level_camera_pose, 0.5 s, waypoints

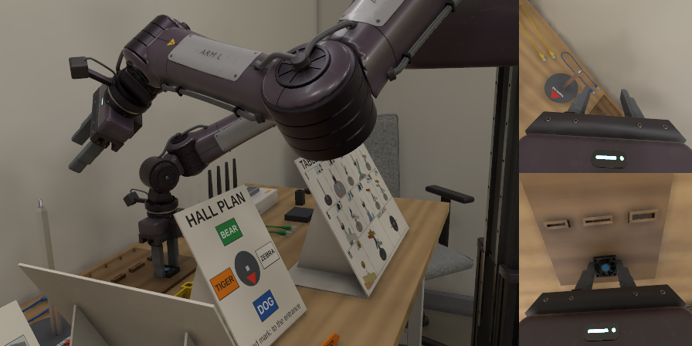R -214 462 1056, 0 100 0, 43 0 90, 39. L -299 159 843, -71 65 28, -16 -53 83, 56. Base. Camera 484, -1 24 97, 100 3 0
R447615514500600500543500590039 L425540461429565528484447583056 B500500500

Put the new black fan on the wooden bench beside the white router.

R447597516501600499536500593029
